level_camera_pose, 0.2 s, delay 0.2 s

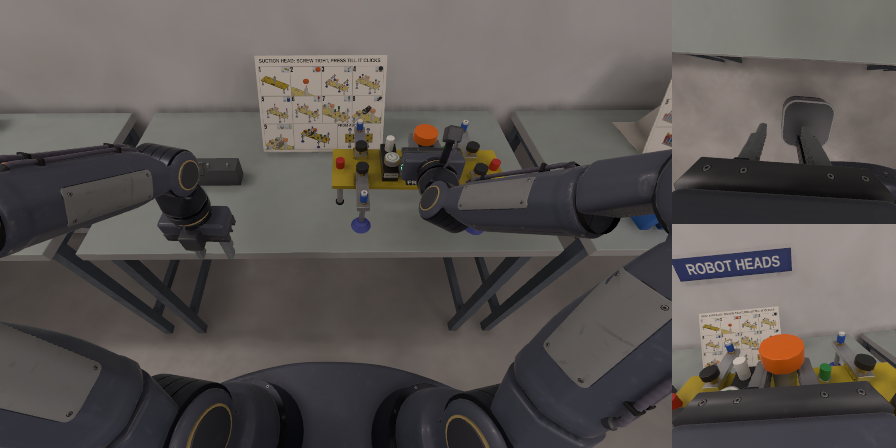R 182 424 531, 1 18 98, 100 0 -1, 30. L -240 529 316, 0 100 0, 100 0 -3, 48. Base. Head 1 54. Camera 1595, 0 81 59, 100 0 0
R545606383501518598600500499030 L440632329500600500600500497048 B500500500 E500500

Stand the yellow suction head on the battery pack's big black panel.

R545595378501517599600500499000
